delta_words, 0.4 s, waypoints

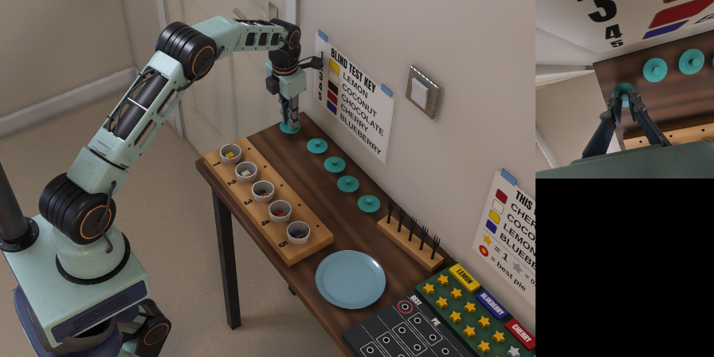R 33 1285 1375, 7 100 5, 55 1 -83, 14. Base. Camera 2164, -1 74 67, 100 2 0

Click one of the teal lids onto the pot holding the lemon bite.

R left 71 up 41 near 50 tipaway 0 close 4
